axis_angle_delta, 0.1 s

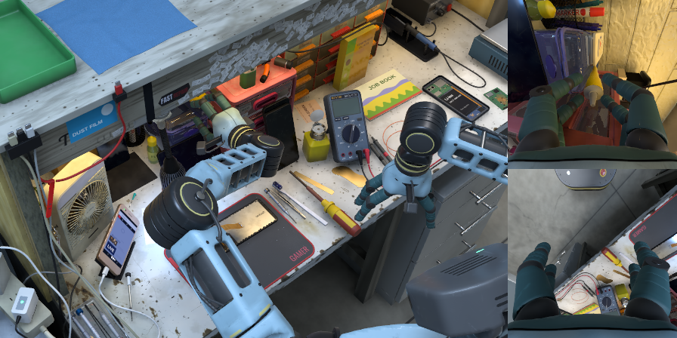R 409 46 195, 0 0 -100, 0 100 0, 112, tips 19 -66 131, 19 66 131, -19 66 131, -19 -66 131. L 667 445 152, 72 66 -22, 16 15 98, 26, tips 19 21 131, 19 -21 131, -19 -21 131, -19 21 131. Camera -345 278 1158, 65 3 -76, 10 -99 4

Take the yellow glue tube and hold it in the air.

right position: 0.0 0.0 0.0; rotation: 0.90 -0.38 -0.23 0.1
left position: 0.2 0.2 0.0; gripper: 2.6; thumb: 0.0 0.0 0.0; index: 0.0 0.0 0.0; middle: 0.0 0.0 0.0; ring: 0.0 0.1 0.0
